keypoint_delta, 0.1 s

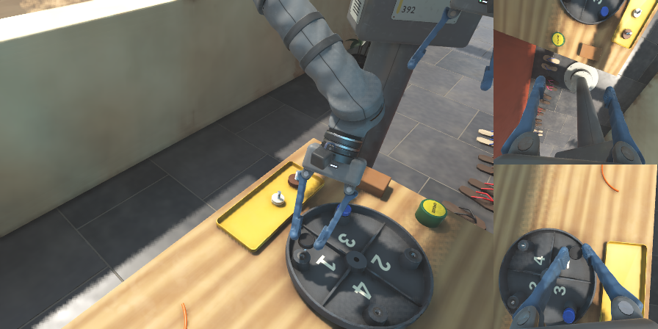R 147 505 383, -22 87 -45, -90 0 44, 28. L 427 296 642, 0 100 0, -86 0 51, 124. Camera 1397, 5 66 75, 100 -7 0

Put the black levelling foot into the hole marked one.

R500502499474500513525500488 L500500500
